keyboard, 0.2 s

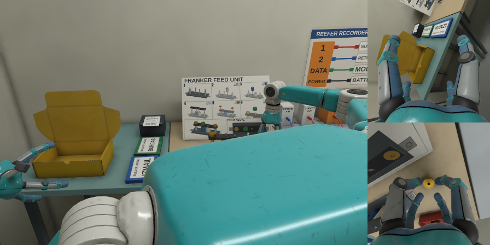R 361 493 955, 0 100 0, 29 0 -96, 36, tips 0 -25 123, 25 0 123, 0 25 123, -25 0 123. L -366 349 517, 38 37 85, 87 19 -46, 126, tips 0 73 123, 73 0 123, 0 -73 123, -73 0 123. Base. Camera 532, -1 40 92, 100 3 0

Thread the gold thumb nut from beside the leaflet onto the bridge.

R> f14 w1
